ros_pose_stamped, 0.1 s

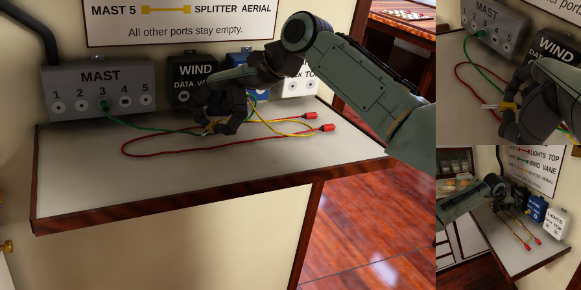R 683 37 36, -2 32 -95, 100 4 -1, 1, tips 21 41 128, 30 68 131, 8 54 76, -14 52 67. Camera 160 463 415, 65 -55 -52, -62 -79 6
pose: {position: {x: 0.6830, y: 0.0370, z: 0.0364}, orientation: {x: -0.683, y: -0.712, z: -0.110, w: 0.118}}
gripper: {position: 0.0009}
thumb: {thumb_x: 0.0206, thumb_y: 0.0408, thumb_z: 0.1278}
index: {index_x: 0.0298, index_y: 0.0680, index_z: 0.1306}
middle: {middle_x: 0.0081, middle_y: 0.0536, middle_z: 0.0760}
ring: {ring_x: -0.0135, ring_y: 0.0518, ring_z: 0.0673}

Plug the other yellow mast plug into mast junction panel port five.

pose: {position: {x: 0.6864, y: 0.0513, z: 0.0494}, orientation: {x: -0.734, y: -0.657, z: -0.121, w: 0.122}}
gripper: {position: 0.0000}
thumb: {thumb_x: 0.0247, thumb_y: 0.0574, thumb_z: 0.1195}
index: {index_x: 0.0272, index_y: 0.0522, index_z: 0.1214}
middle: {middle_x: 0.0081, middle_y: 0.0529, middle_z: 0.0764}
ring: {ring_x: -0.0135, ring_y: 0.0521, ring_z: 0.0670}
